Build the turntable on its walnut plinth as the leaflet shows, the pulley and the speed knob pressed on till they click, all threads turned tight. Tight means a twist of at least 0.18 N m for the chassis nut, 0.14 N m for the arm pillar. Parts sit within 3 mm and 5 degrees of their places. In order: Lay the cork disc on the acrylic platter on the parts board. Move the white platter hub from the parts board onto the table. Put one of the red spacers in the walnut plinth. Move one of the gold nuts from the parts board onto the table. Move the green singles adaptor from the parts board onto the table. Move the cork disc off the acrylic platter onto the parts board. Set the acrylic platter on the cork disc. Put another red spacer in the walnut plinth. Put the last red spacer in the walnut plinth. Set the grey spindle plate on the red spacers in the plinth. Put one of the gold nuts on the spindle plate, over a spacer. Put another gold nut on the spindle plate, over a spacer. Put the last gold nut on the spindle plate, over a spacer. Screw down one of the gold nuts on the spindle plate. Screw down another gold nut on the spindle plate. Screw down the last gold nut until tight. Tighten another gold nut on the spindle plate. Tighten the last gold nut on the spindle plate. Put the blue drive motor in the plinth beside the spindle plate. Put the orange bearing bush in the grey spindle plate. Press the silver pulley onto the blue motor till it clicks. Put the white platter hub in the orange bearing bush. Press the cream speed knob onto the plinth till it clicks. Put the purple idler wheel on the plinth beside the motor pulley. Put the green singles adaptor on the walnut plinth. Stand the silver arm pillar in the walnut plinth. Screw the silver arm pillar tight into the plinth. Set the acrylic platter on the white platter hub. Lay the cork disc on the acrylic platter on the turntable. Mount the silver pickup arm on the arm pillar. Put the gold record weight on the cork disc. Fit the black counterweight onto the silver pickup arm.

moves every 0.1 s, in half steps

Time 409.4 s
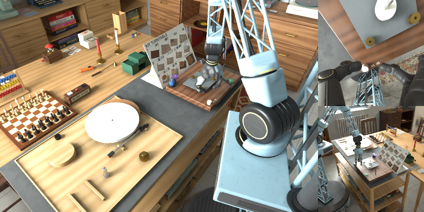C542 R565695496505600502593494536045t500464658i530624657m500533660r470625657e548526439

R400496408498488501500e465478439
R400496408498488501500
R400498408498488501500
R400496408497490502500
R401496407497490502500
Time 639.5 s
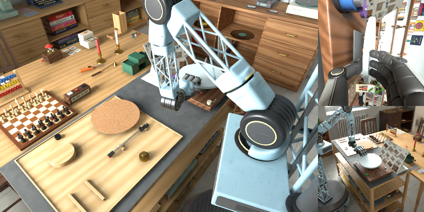C542 R547688507551523583512403519008t500473676i530504674m500505674r470505674e503557439

hold
R505498503
hold
hold
R504500505t500521492m500494498r500494498
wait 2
R505498506
hold
R506500508i500494498m500495498
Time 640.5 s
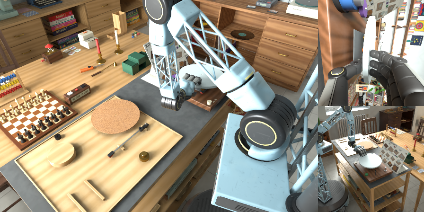C542 R547688507550523583512403520008t500473676i530504674m500505674r470505674e503557439

R507500509
hold
R510498510
Rt500522491i500495498r500494498
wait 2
R509500511
R510500513
R511498514
hold
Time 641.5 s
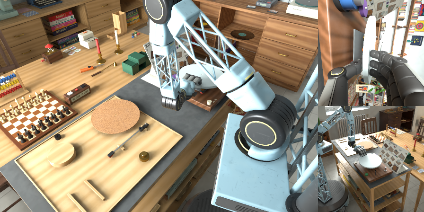C542 R548688507550523583512403520008t500473676i530504674m500505674r470505674e504557439

R512498516t500522491i500496500m500497500r500496500
R512500516
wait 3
R512496516
R514496517
hold
R515498519
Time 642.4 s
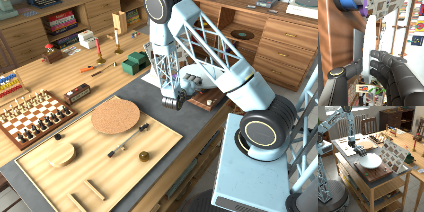C542 R548688507550524583512403520008t500474675i530506675m500506675r470507676e504557439

hold
R515496519
R515496519
R515498519
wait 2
R507496509
R502496503
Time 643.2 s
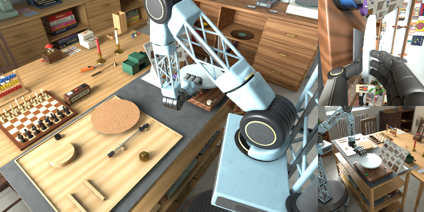C542 R549688507550524583512403520009t500474675i530506675m500506675r470507676e504557439

R501498504
hold
R504496505
hold
R504500505494500505500t500516495i500495498m500496499r500495498
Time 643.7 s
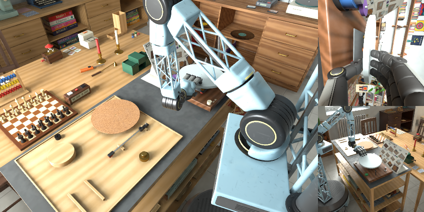C542 R548688507550524583512403520009t500474675i530506676m500507675r470507676e503557439

R506506508486500508500t500505498i500498499m500499499r500498499e537470512
R509512511482500509500t500499500i500501500m500501500r500501500
R508518517480500510500
R508518517480500513500r500502500
R507514512477500516500t500501499i500502500m500502500
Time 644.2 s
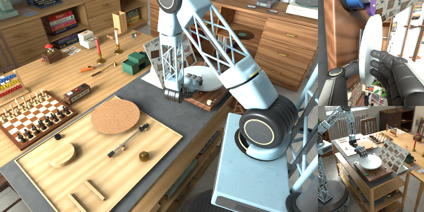C542 R549693509547542578521409536014t500471676i530507676m500508675r470509676e513550442

R506512508472500517500t500499499i500504500m500504500r500503500
R506512508471500518500t500494500i500511501m500512501r500511501
R506514508472500517500t500492500i500515501m500516502r500519502
R502508506483500511500t500492500i500519501m500520502r500522501
R500502503491500505500t500493500i500520501m500514502r500514501
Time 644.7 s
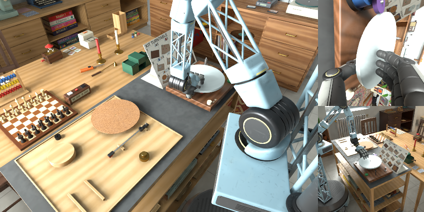C542 R551696510542560568531420552038t500462676i530523677m500524677r470526678e526541442

Rt500498500i500508501m500505501r500503500
Rt500502500i500500501
Rt500504500m500498500
Rt500505500i500497500
Rt500504500
R500502500
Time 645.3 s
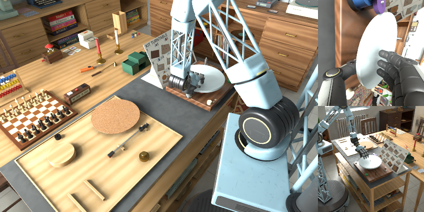C542 R550696510541562567532421553042t500464676i530529678m500529678r470529678e527540442

Rt500503500
hold
hold
hold
hold
R498498497
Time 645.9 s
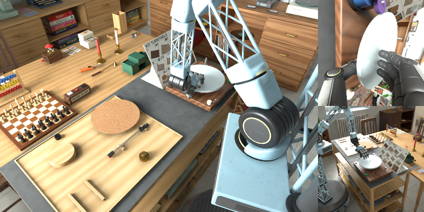C542 R550696510541562567532421553039t500466676i530529678m500529678r470529678e526540442

R490498480
R480500465
R474500457
R468500456500500500500
R436494461500496500500t500501500e478494472
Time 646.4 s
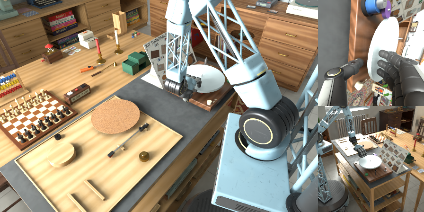C542 R544696501541562567532421553039t500466676i530529678m500529678r470529678e523539438

R399486465500492500500t500502500e472492461
R380482467500492500500t500503500e468492456
R377482467500492500500e468496456
R377482470500492500500e471498459
R378482468500492500500e472500464
